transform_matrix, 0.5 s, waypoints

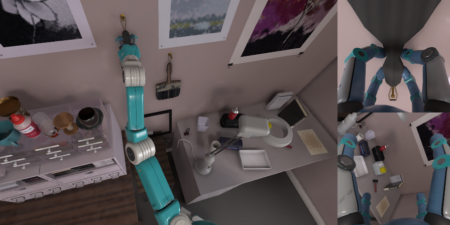R 403 -392 759, 46 84 -29, 89 -40 23, 126, tips 0 -73 123, 72 0 123, 0 72 123, -72 0 123. L 492 782 913, 71 70 -6, -52 47 -71, 32, tips 0 22 122, 23 0 122, 0 -24 121, -21 0 121. Camera 25 334 1362, 49 24 -84, 50 -86 4
right matrix: -0.080 0.886 0.457 0.403 0.361 -0.402 0.842 -0.392 0.929 0.232 -0.287 0.759; gripper: 0.126; thumb: 0.000 -0.073 0.123; index: 0.072 0.000 0.123; middle: 0.000 0.072 0.123; ring: -0.072 0.000 0.123
left matrix: 0.468 -0.525 0.711 0.492 -0.538 0.469 0.700 0.782 -0.701 -0.711 -0.063 0.913; gripper: 0.032; thumb: 0.000 0.022 0.122; index: 0.023 0.000 0.122; middle: 0.000 -0.024 0.121; ring: -0.021 0.000 0.121

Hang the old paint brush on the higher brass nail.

right matrix: -0.080 0.886 0.457 0.403 0.361 -0.402 0.842 -0.392 0.929 0.233 -0.288 0.759
left matrix: 0.468 -0.524 0.712 0.501 -0.538 0.470 0.700 0.789 -0.701 -0.710 -0.063 0.911; gripper: 0.018; thumb: 0.000 -0.008 0.102; index: -0.019 0.000 0.088; middle: -0.002 0.017 0.089; ring: 0.019 0.000 0.088
